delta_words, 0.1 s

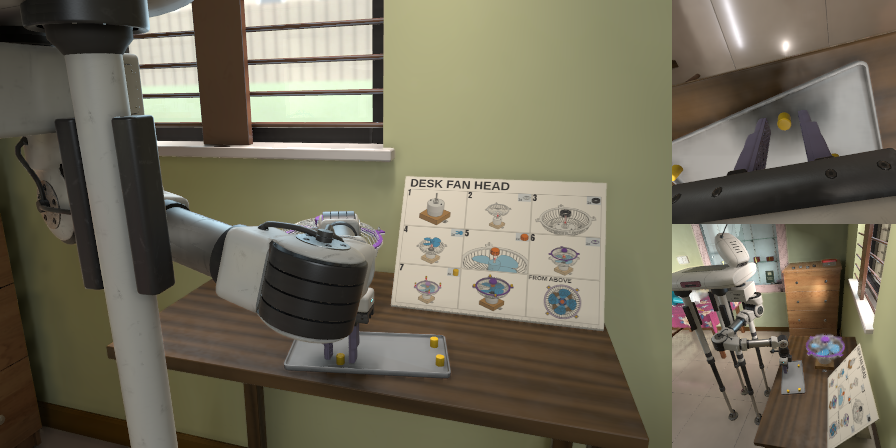R -1 450 810, 0 100 0, -95 0 32, 34. Base. Camera 1234, -1 26 97, 100 2 0

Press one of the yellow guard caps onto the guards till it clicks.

R down 4 tipaway 0 B500500500
